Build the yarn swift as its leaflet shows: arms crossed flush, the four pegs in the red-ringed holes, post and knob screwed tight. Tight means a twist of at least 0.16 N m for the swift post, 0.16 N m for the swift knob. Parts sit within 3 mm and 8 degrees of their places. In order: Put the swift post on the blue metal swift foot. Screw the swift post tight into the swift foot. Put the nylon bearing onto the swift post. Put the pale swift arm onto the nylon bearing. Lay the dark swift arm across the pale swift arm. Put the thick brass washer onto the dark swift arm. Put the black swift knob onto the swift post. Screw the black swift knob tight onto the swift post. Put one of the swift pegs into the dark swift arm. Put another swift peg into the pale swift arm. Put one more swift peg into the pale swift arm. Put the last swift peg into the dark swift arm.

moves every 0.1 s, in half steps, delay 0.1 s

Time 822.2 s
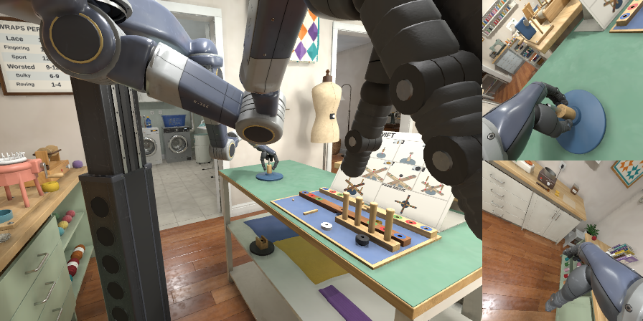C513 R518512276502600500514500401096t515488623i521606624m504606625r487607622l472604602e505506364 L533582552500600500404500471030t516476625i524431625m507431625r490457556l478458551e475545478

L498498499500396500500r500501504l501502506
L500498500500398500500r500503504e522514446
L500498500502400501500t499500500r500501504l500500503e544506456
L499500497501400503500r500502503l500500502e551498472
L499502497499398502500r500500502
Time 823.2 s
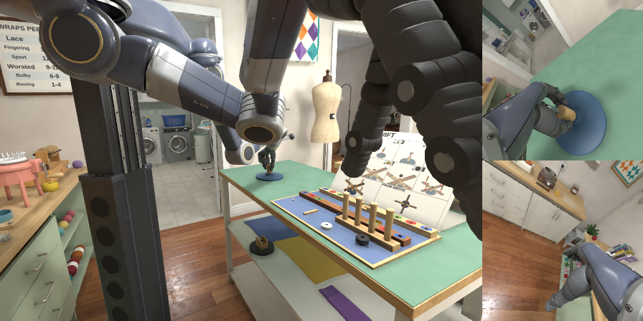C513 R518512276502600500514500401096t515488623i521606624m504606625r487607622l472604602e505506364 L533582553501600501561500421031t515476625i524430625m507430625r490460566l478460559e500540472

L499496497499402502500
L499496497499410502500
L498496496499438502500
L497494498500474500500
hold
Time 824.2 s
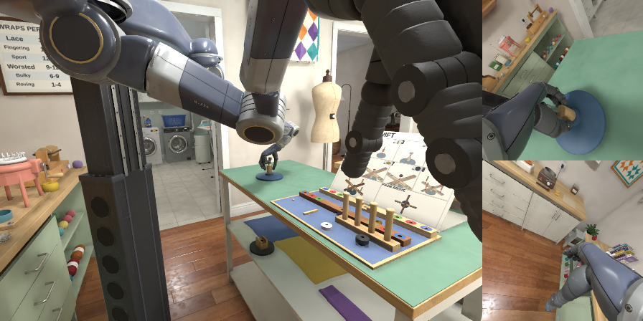C513 R518513276502600500514500401096t515488623i521606624m504606625r487607622l472604602e505506364 L533581552500600500599501485030t515476625i524430625m507431625r490460566l478460559e513523485

L497498498500508500500t500493500i500505500m500505500
L497498498500512500500t500497499i500501500m500501500
L498498496500528500500t501485495i499505498m499506497r500500499l501500499
L497498498500550500500t502475491i498511496m499511495r500500497l501500497
L497498498500576500500t502470488i498514495m499514494
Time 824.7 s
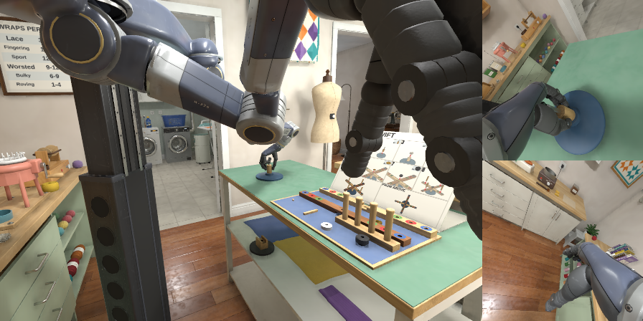C513 R519512277502600500514500401096t515488623i521606624m504606625r487607622l472604602e505506364 L533582552500600500595501468021t516471625i524436625m506435625r490460566l479460559e510530480

L497498498500598500500t502468487i498515495m500514494r500500497
L496498500500608500500t502468487i498515495m500514494r500500497l500500498
L496496500500610500500l500500498
L496498500501610498500r500500497l500499498
L496498500501610498500t501469487r500500497l501499498
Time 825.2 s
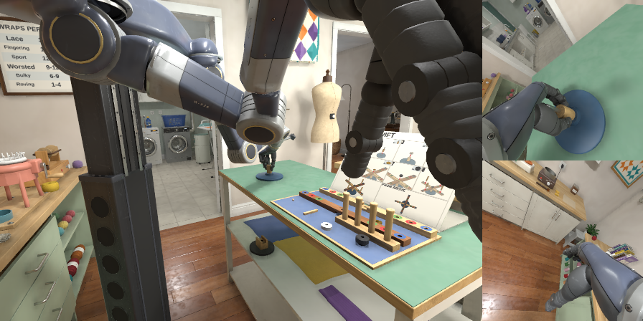C513 R518513276502600500514500401096t515488623i521606624m504606625r487607622l472604602e505506364 L533582552499600500531500405019t516470624i524437625m507435625r490460561l479460555e490546466

L496496500501604498500t501470488i498514495l500499498e441518489
L497496501501598498500t501471489m499513495r500499498l500499498
L497496501501596498500
L497496501501596498500t500472489i497513496r500499498l500499498
L497496501501590498500t500473490i497512496m500512495r499499499
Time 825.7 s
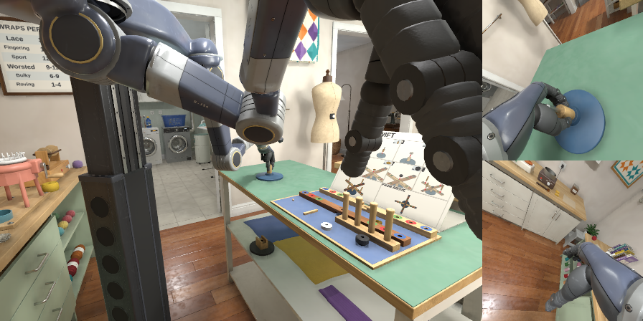C513 R518512276502600500514500401096t515488623i521606624m504606625r487607622l472604602e505506364 L533582552499600500441499419019t516470624i525437625m506435625r490459558l479459552e480548467

L496496502501578498500r499499499
L498496503499570497500t500474490r499499499
L498496503498566499500
L499496502498564499500
L499496502499564497500r500498500
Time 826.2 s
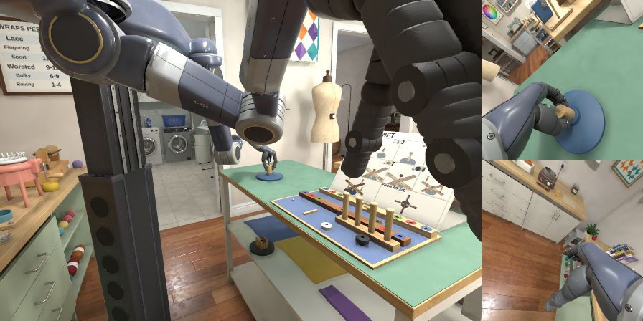C513 R518513276502600500514500401096t515488623i521606624m504606625r487607622l472604602e505506364 L533582552499600500403499476019t516470624i524436625m506435625r490458556l478458551e482543480

L499496502501566498500
L499496502500566500500
L499496502498552499500
L499496502498528499500
hold
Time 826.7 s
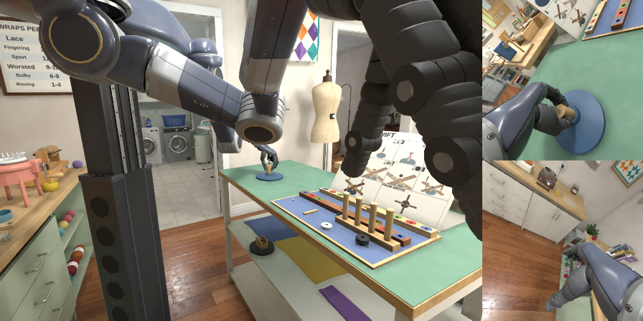C513 R519512277502600500514500401096t515488623i521606624m504606625r487607622l472604602e505506364 L533582552500600500404500529019t518471624i524436625m506436625r490457556l478458551e484535493

L498494499t496473490i498513496
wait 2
Lt495473490
L498496499501502498500
L498496499501518498500
L498496499500536500500t494473490m500510496
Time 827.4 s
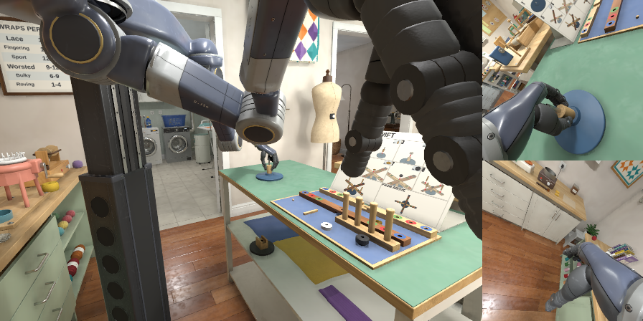C513 R518512276502600500514500401096t515488623i521606624m504606625r487607622l472604602e505506364 L533582552500600500405501532019t518470625i523436625m506436625r490457556l478458551e484534494

L498496499500546500500
L498496499500548500500
L498496499500548500500t492474490
L499496497500546500500
L499496497500530500500t490475490
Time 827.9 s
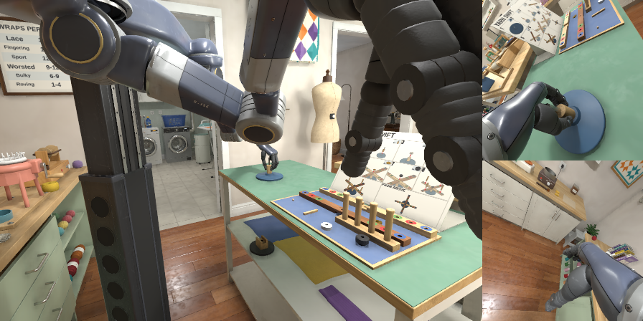C513 R518512277502600500514500401096t515488623i521606624m504606625r487607622l472604602e505506364 L533582552500600500426500567019t519470625i523435626m506436625r490457556l478458551e488521505

hold
Lt489475490i499512496
Lt488475490
L500496500t493480493i499509497m500508497
L500496500501496498500t496492498i499503499m500503499
L500496500501488498500t500501500i499499500m500499500
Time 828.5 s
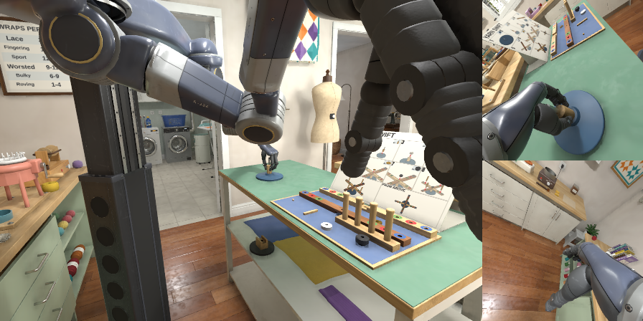C513 R518512276502600500514500401096t515488623i521606624m504606625r487607622l472604602e505506364 L532582552500600499432500573019t519470625i524437625m506435625r490457556l478458551e488520506

L500498500500464500500t500502500i499498500m500498500
L500498500500438500500t500503500i499497500m500497500
L498498499500416500500t499503500i500496500m500496500
L497498498500402500500t498504499i500495500m500497500r500500503l500501501
L498500496500396500500t496503499i500497500r500502506l501502505
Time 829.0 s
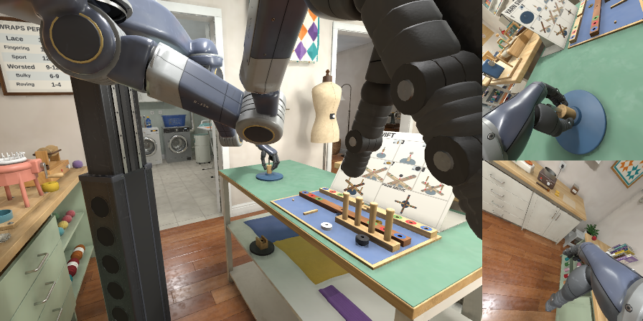C513 R518512277502600500514500401096t515488623i521606624m504606625r487607622l472604602e505506364 L533581553500600500404500529028t519475625i523432625m506431625r490457556l478458551e483537490

L498500496500396500500t497501500i500499500r500501504l500502504e479558407
L497498498500396500500t498500500r500502505l501501506
L498498499500400500500r500502503l500501504
L498498499503434499500r500502503l501501504
L498498499503476499500t499500500r500500502l500500502
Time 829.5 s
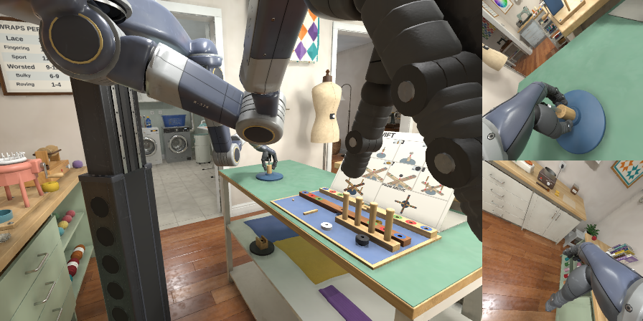C513 R518513276502600500514500401096t515488623i521606624m504606625r487607622l472604602e505506364 L533581552500600500420500441031t516477624i523430625m506430625r490460564l478461558e480547470

L498498499500496500500r500500502
hold
hold
L498500499
hold
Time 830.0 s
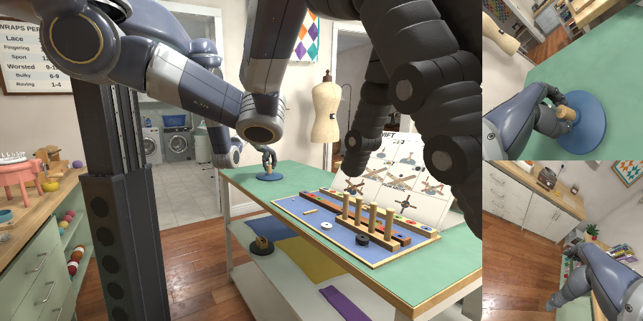C513 R518512276502600500514500401096t515488623i521606624m504606625r487607622l472604602e505506364 L533582552500600500423500437031t515477624i523430625m506430625r490460566l478461560e480548469

Lt500493500i500507500m500507500
L498498499500502500500t500497500i500501500m500501500
L498498499500506500500t501487497i500506498m500506498r500500498l501500498
L498498499500508500500t502477493i499510497m500509496r500500497
L498498499500518500500t503469487i498515495m500514494r500500497l501500497
L498496499500536500500t503470488r500500497
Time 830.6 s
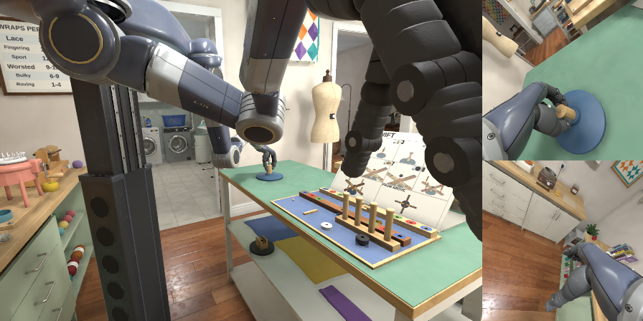C513 R518513276502600500514500401096t515488623i521606624m504606625r487607622l472604602e505506364 L533582552500600500419500441021t516471624i524435625m506436624r490460564l479461558e480547471

L500496500500550500500i498515495m499513495r500500497l501500498
L501496498500554500500r500500497l500500498
L499496497501544498500t498471488r500500497l500500498
L499496497499522497500t495471488m501510496l500500498
L500496496498506499500r500499497l500499498
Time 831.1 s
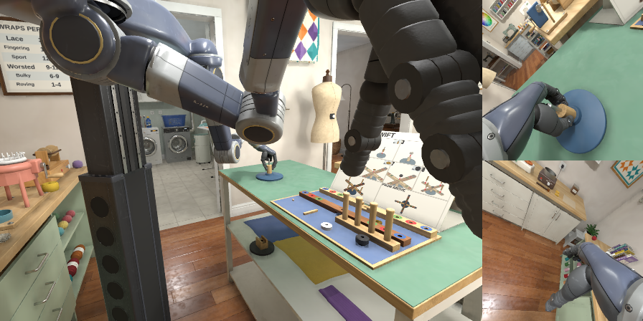C513 R518512277502600500514500401096t515488623i521606624m504606625r487607622l472604602e506506364 L532582553500600501403500477018t522470624i523435625m505439624r490460560l479461554e481544479

hold
Lt492471488l500499498
Lt496484495i499508498m500506498l500500499
Lt500498500i500501500m500501500r500501501l500501501
Lt500501500i500498500m500499500
Lt500502500i500497500m500497500
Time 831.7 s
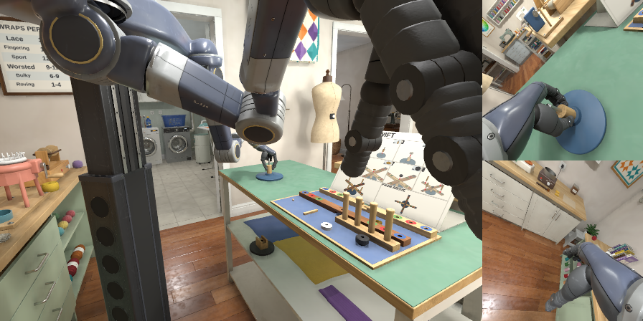C513 R518512276502600500514500401096t515488623i521606624m504606625r487607622l472604602e506506364 L533581552500600500403500477021t522472624i523435625m505437625r490460558l478460553e481544479

Lt500502499i500496500m500496499
Lt499505500i500494500m500493500r500500501l501500501
Lt496506500i500496500m500493500r500500502l501500502
Lt495504500m501495501r500499505
Lt495502501r500500505l500500502
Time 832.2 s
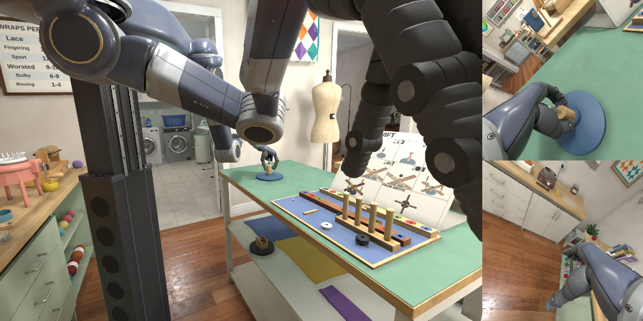C513 R518513276502600500514500401096t515488623i521606624m504606625r487607622l472604602e506506364 L533581552500600500403500478035t519479624i523428625m506429625r490460561l479461555e481544479

Lr500500503
Lt498500500r500500502l500500502
Lr500500502
Ll500500502
Lt500507500i500492500m500492500l500500502
L497494498t500508500i500491500
L497480498m500493500
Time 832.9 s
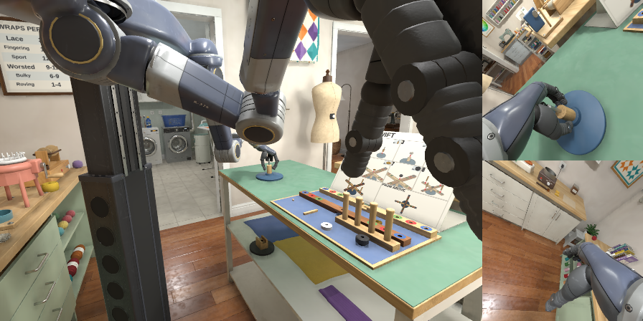C513 R518513276502600500514500401096t515488623i521606624m504606625r487607622l472604602e505506364 L533581552500600500403500477043t515482624i523424625m506424625r490460566l478461559e481544479

L498452499
L502426492
L508408474501500498500
L518414444503500495500
L530442407504498489500
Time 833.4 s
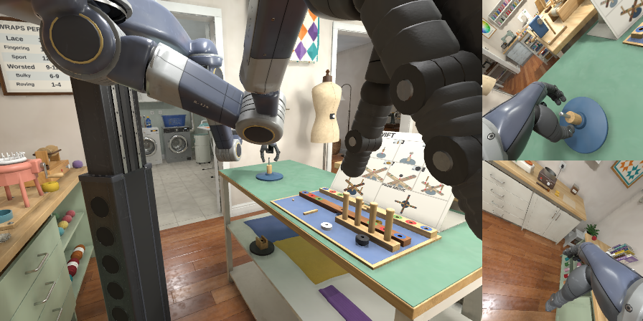C513 R518512277502600500514500401096t515488623i521606624m504606625r487607622l472604602e505506364 L534564549502600501403502477052t515487624i523420625m506419625r490460566l478461559e482544479

L540470382504498484500
L545482374505498482500
L545486374505498482500
L542488374504498484500
L538490374504498484500
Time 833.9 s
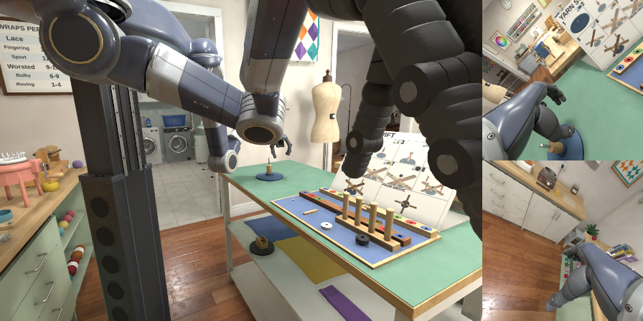C513 R519513276502600500514500401096t515488623i521606624m504606625r487607622l472604602e505506364 L547557517516598507405517475052t515487624i523420625m506419625r490460566l478461559e473551455

L535492370505498482500
L529492369503498486500
L525494369502498492500
L520496369498498499500
L516496368496498507500
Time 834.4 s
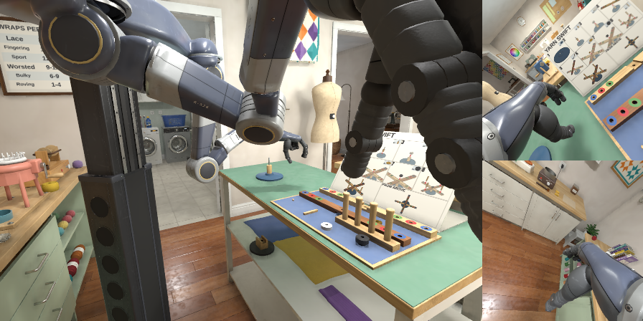C513 R518513276502600500514500401096t515488623i521606624m504606625r487607622l472604602e505506364 L556555482526596511408528474052t515487624i523420625m506419625r490460566l478461559e456551442

L513498369493498512500
L508500369492498514500
L503502370494498515500
L499502370494498515500
L497502369494498515500
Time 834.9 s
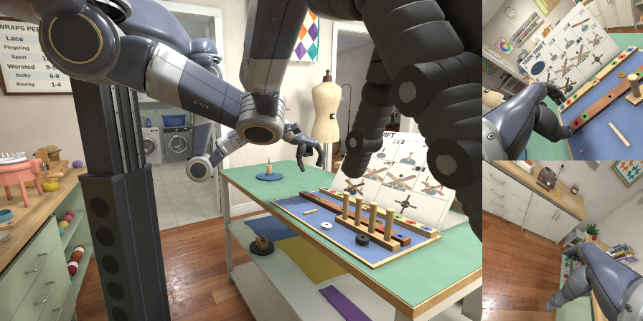C513 R518513276502600500514500401096t515488623i521606624m504606625r487607622l472604602e505506364 L559555446515599506405516471052t515487624i523420625m506419625r490460566l478461559e464552450

L497502369491498516500e604494527
L497512376492498514500e604488516
L499532393495496513500e581486500
L498556416494498510500
L496578454
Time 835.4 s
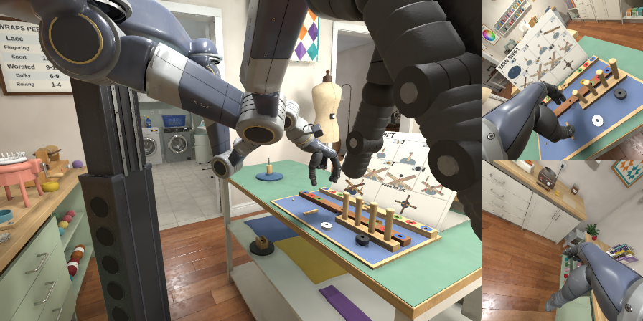C513 R519513276502600500514500401096t515488623i521606624m504606625r487607622l472604602e505506364 L558561413502600502405502468052t515487624i523420625m506419625r490460566l478461559e485549452

L496588484
L497584501
L498562503
L499530502
L500506500500500500500
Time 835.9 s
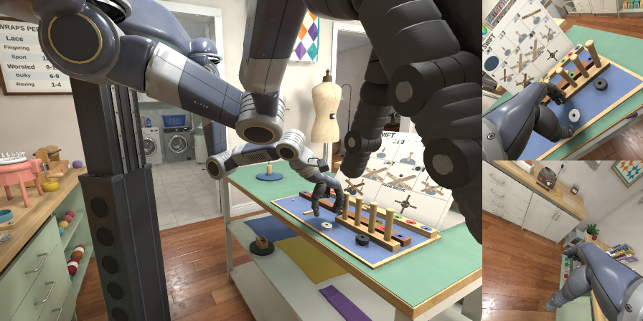C513 R518513276502600500514500401096t515488623i521606624m504606625r487607622l472604602e505506364 L558581409500600500405500468052t515487624i523420625m506419625r490460566l478461559e476551452

hold
hold
hold
L499520502t500496500i500503500m500503500
L501540503t500487500i500512500m500512500
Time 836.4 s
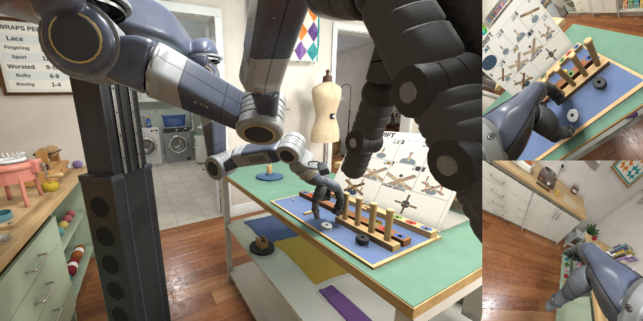C513 R518513276502600501514500401096t515488623i521606624m504606625r487607622l472604602e505506364 L558582409500600500405500468051t515486624i523420625m506420625r490460566l478461559e476551452

L501542503499500502500
L499532502t500489500i500511500m500512500
L499518502t500499499i500500501m500501499
Lt500494499i500502500m500503499r500499499l501500499
Lt501487497i499505499m500505498r500500497l501500497
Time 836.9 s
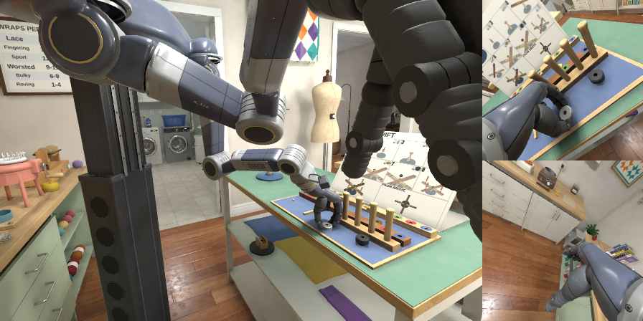C513 R518513276502600501514500401096t515488623i521606624m504606625r487607622l472604602e505506364 L558590409499600500405499468028t515474624i523431626m506432625r490460566l479461559e474551452

Lt501485496i499508498m500507498
Lr500500497
Lt501485496i499509498m499509498r500500497l500500498
L498492499l500500498
L498468499r499500497l500499498
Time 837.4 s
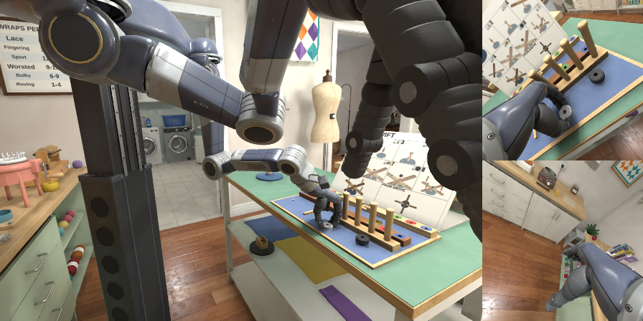C513 R518513276502600501514500401096t515488623i521606624m504606625r487607622l472604602e505506364 L558589409499600500405499468024t516472624i523432625m506434625r491460561l479460555e474551452

L499438502
L499410502r500499497l500499498
L498392503
L498388515501500498500e555490504
L499396534r500499499l500499498e544490507
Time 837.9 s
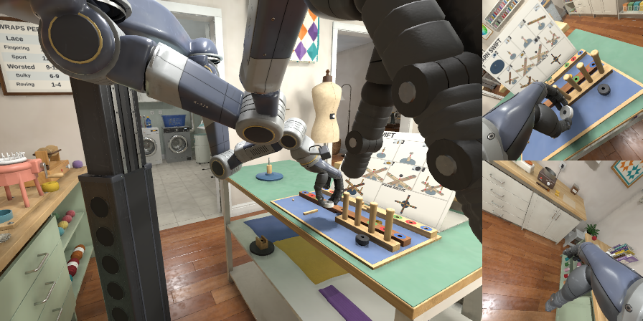C513 R518513276502600501514500401096t515488623i521606624m504606625r487607622l472604602e505506364 L558565410501600500405501468024t516472624i523433625m505434625r491459558l479459552e483550452

L498428572504500493500e493500512
L497462609505500487500
L495484629506500485500t500485496r499499499
L497492634506500485500
L498494632506500485500
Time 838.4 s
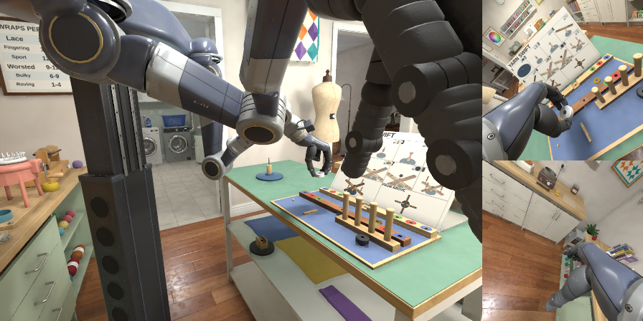C513 R518512276502600500514500401096t515488623i521606624m504606625r487607622l472604602e505506364 L559555439511599504406512469024t515472624i523433625m505434625r490458556l478458551e468551452

L497496630507500483500
L494498630509500484500
L491498633509500484500
L484496632507500483500
L478498630505498487500
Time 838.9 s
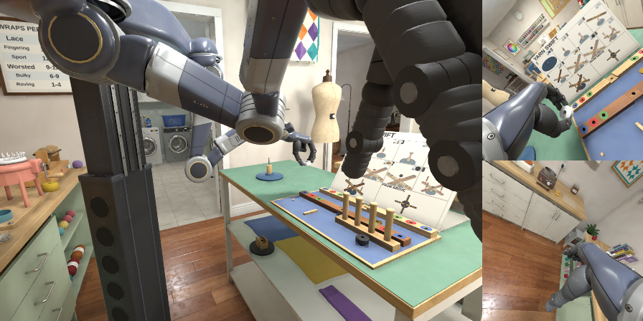C513 R518513276502600501514500401096t515488623i521606624m504606625r487607622l472604602e505506364 L557554475525596510408527470024t515472624i523433625m505434625r490458556l478458551e456550442

L475500631502498497500
L474500630499500506500
L469500627496500511500
L464500627494500515500
L458502626493500517500
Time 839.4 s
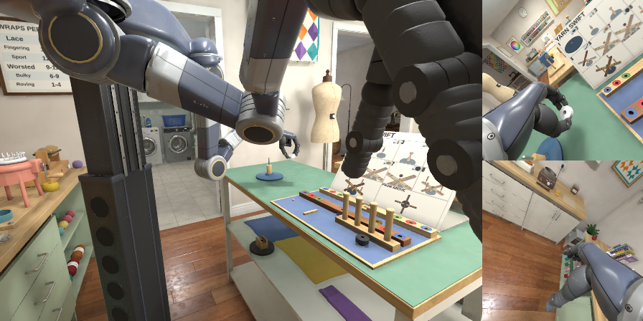C513 R519513276502600501514500401096t515488623i521606624m504606625r487607622l472604602e505506364 L549554510520598508407521469024t515472624i523433625m505434625r490458556l478458551e471551453

L454502624494500515500e549484588
L453502623494500515500
L451502622494500515500
L454504617494500515500
L456508604497500514500
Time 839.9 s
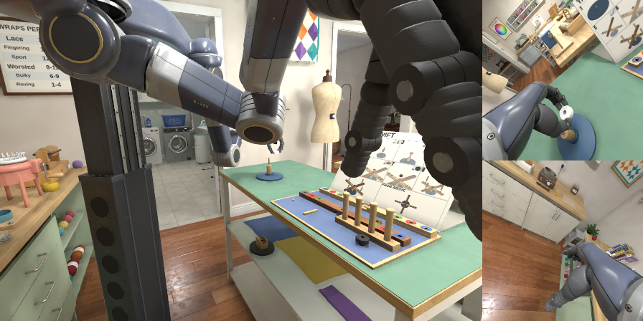C513 R518512276502600500514500401096t515488623i521606624m504606625r487607622l472604602e505506364 L537556543506600500405506469024t515472624i523433625m505434625r490458556l478458551e482544477

L470522568499500509500
L486532529500498504500
L494522506
hold
hold
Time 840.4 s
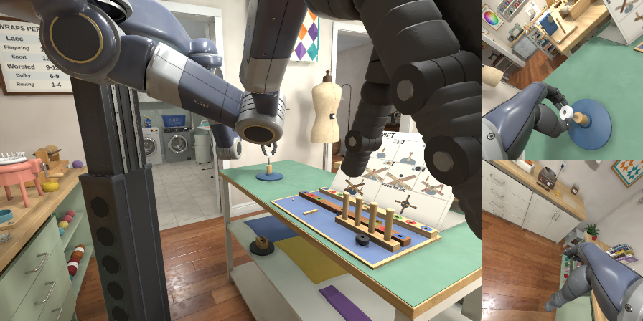C513 R519513276502600500514500401096t515488623i521606624m504606625r487607622l472604602e505506364 L532561553501600499405501468024t515472624i523433625m505434625r490458556l478458551e482541483

Lt501485496i499507498m501508496r500499499
L498500499
L498502496503500499500
L500504493504502500500
L499506495
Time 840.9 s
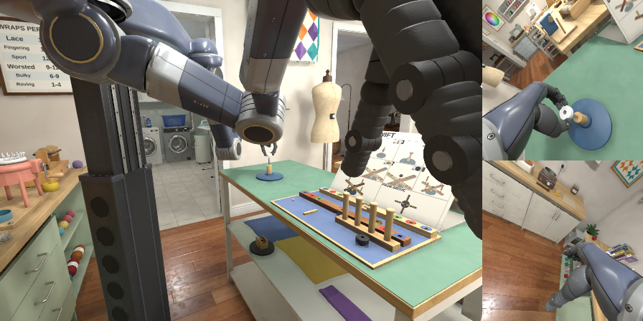C513 R518512277502600500514500401096t515488623i521606624m504606625r487607622l472604602e505506364 L533562552501600501405501469024t515473624i523433625m507434624r490457556l478458551e482542481

L497508498
L498508499
L498506499
L497508498
L497508498
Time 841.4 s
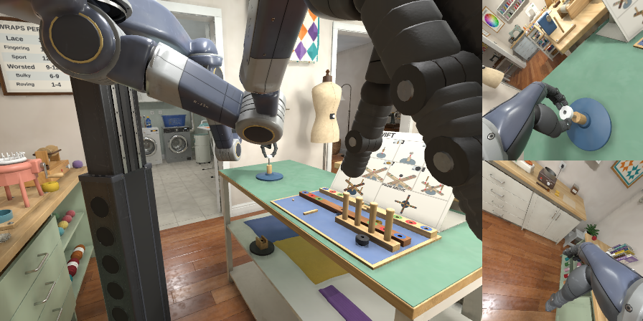C513 R518512277502600500514500401096t515488623i521606624m504606625r487607622l472604602e505506364 L533564552501600501405501469024t515473624i523433625m507434624r490457556l478458551e482543481

L498504499
hold
hold
L497520501
L497540501
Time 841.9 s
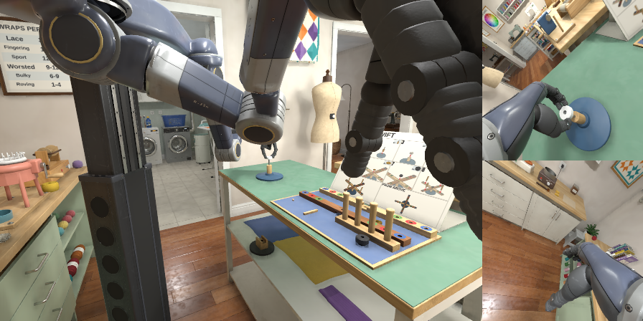C513 R518512276502600500514500401096t515488623i521606624m504606625r487607622l472604602e505506364 L533566552501600502405502469024t515473624i523433625m507434624r490457556l478458551e482543480

L497548498t502484496m499507498
L498532499
L497514498
L497502498502498501500
hold
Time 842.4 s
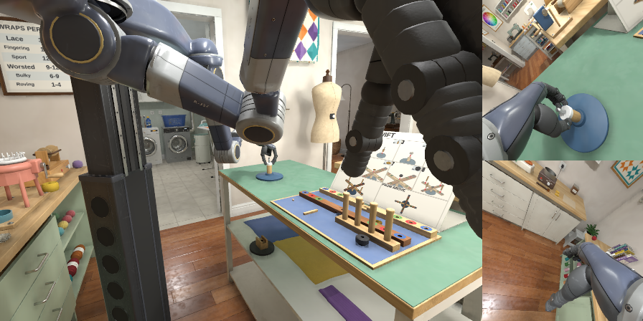C513 R519512277502600500514500401096t515488623i521606624m504606625r487607622l472604602e505506364 L532574552501600502405501468024t515473624i523433625m506434624r490457556l478458551e481544478

L498498499500500500500
L498498499
Lt501488497i499505499m500506498
Lt500496499i500502499m500502499
Lt500501500i500499500m500499500
